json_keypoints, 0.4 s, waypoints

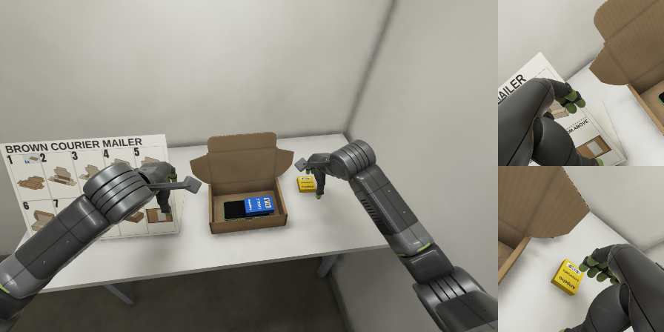R 508 -262 112, 0 0 -100, 100 -5 0, 80, tips 15 -1 124, 21 95 125, 4 94 125, -13 95 122, -28 95 107. L 440 140 203, 14 0 -99, -99 0 -14, 70, tips 15 -5 125, 23 -89 126, 6 -89 125, -10 -40 66, -21 -39 60. Base. Head -7 46. Camera 71 -10 660, 69 -8 -72, -12 -99 0
{"right": {"points": [507.9, -261.6, 232.2, 457.7, -259.3, 112.2, 558.1, -264.0, 112.2], "thumb": [14.7, -1.0, 124.0], "index": [20.9, 94.5, 125.2], "middle": [4.0, 94.4, 125.0], "ring": [-12.6, 95.1, 121.8], "little": [-28.0, 94.9, 107.1]}, "left": {"points": [422.9, 139.7, 321.6, 395.3, 139.4, 196.4, 484.3, 139.6, 209.1], "thumb": [15.0, -4.5, 124.6], "index": [23.4, -89.4, 125.6], "middle": [6.2, -89.4, 125.2], "ring": [-9.8, -40.3, 66.1], "little": [-21.5, -39.2, 59.6]}, "base": [0.0, 0.0, 0.000], "head": [-0.120, 0.798]}

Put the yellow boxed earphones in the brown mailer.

{"right": {"points": [569.1, -270.4, 212.9, 516.4, -266.2, 92.8, 621.9, -275.6, 92.9], "thumb": [14.7, -3.5, 124.0], "index": [20.9, 96.3, 125.2], "middle": [4.0, 97.8, 125.1], "ring": [-12.6, 96.9, 121.8], "little": [-27.6, 97.9, 105.6]}, "left": {"points": [424.3, 139.8, 320.9, 396.6, 139.6, 195.8, 485.6, 139.8, 208.4], "thumb": [15.2, -4.2, 124.6], "index": [23.4, -88.9, 125.7], "middle": [6.3, -88.6, 125.1], "ring": [-9.9, -41.0, 65.9], "little": [-20.5, -39.2, 59.3]}, "base": [0.0, -0.1, 0.000], "head": [-0.122, 0.798]}
